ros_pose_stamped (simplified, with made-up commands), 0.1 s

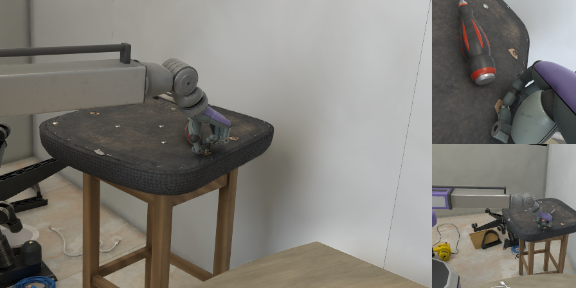R 556 729 198, 5 -3 -100, 42 91 0, 0, tips 17 38 102, 19 57 102, 7 33 81, -8 30 73, -17 31 65. Camera 964 -713 783, -24 91 -35, 96 28 7
pose: {position: {x: 0.5559, y: 0.7286, z: 0.1979}, orientation: {x: 0.215, y: 0.976, z: -0.008, w: 0.027}}
gripper: {position: 0.0000}
thumb: {thumb_x: 0.0173, thumb_y: 0.0380, thumb_z: 0.1018}
index: {index_x: 0.0194, index_y: 0.0575, index_z: 0.1021}
middle: {middle_x: 0.0066, middle_y: 0.0334, middle_z: 0.0807}
ring: {ring_x: -0.0080, ring_y: 0.0300, ring_z: 0.0733}
little: {little_x: -0.0170, little_y: 0.0310, little_z: 0.0646}

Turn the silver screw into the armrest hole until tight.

pose: {position: {x: 0.5546, y: 0.7276, z: 0.1954}, orientation: {x: 0.473, y: 0.881, z: 0.011, w: -0.019}}
thumb: {thumb_x: 0.0176, thumb_y: 0.0404, thumb_z: 0.1017}
index: {index_x: 0.0194, index_y: 0.0544, index_z: 0.1019}
middle: {middle_x: 0.0066, middle_y: 0.0324, middle_z: 0.0780}
ring: {ring_x: -0.0080, ring_y: 0.0290, ring_z: 0.0693}
little: {little_x: -0.0164, little_y: 0.0307, little_z: 0.0632}
